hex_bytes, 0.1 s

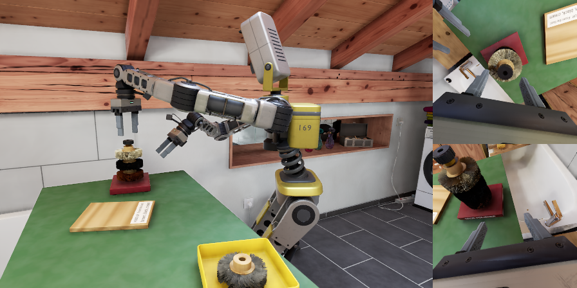R -236 272 1134, -68 67 -30, -40 0 92, 80. L -328 158 998, -1 100 0, -39 0 -92, 66. Base. Camera 374, 0 20 98, 100 0 0

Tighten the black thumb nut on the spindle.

80080080080080080045D8947E473D7E877780146C800800800
